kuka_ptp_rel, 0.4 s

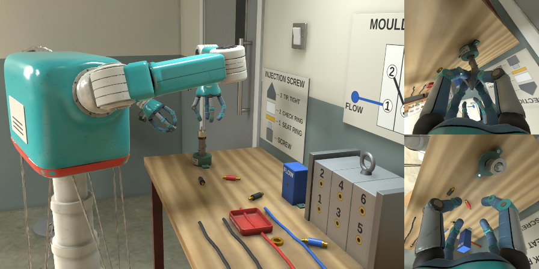R joints 94 33 -75 85 97 -94 97, 472 -77 200, -1 -8 -100, 90 -43 2, 50, tips 0 -32 123, 32 0 123, 0 32 123, -32 0 123. L joints 39 51 -44 132 -134 63 137, 425 105 135, 49 -56 -67, 57 78 -24, 14, tips 0 14 120, 14 0 120, 0 -14 121, -14 0 121. Torso joints 452. Base. Camera -332 -1177 520, 55 79 -27, 82 -57 0

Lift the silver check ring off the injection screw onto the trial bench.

R: PTP_REL {A1 0.31, A2 -12.14, A3 0.65, A4 -15.78, A5 -2.46, A6 2.90, A7 -13.93}
R: GRIP(50.0)
L: PTP_REL {A1 -8.60, A2 1.82, A3 1.18, A4 1.55, A5 -6.82, A6 -9.06, A7 -1.88}
L: GRIP(0.4)
L: SET_thumb({thumb_x 0.0, thumb_y 5.0, thumb_z 3.9})
L: SET_index({index_x 7.0, index_y 0.0, index_z 6.5})
L: SET_middle({middle_x 0.0, middle_y -7.0, middle_z 6.5})
L: SET_ring({ring_x -7.0, ring_y 0.0, ring_z 6.5})
